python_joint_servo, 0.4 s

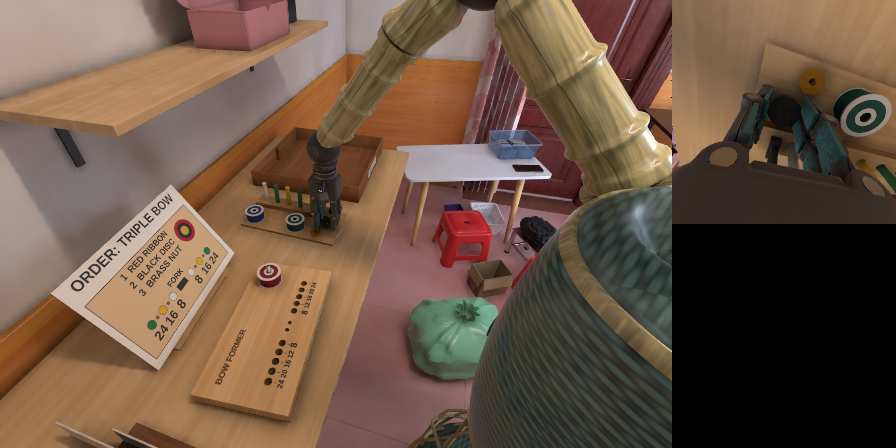R joints 141 -11 9 104 5 -36 71, 724 -52 38, 0 0 -100, 87 49 0, 38. Torso joints 552. Base. Camera 125 431 646, 59 -51 -63, -66 -75 -2
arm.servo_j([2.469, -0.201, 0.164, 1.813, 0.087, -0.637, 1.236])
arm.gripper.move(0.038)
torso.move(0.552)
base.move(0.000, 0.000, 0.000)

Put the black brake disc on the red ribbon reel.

arm.servo_j([2.547, -0.235, 0.251, 1.807, 0.076, -0.704, 1.280])
arm.gripper.move(0.029)
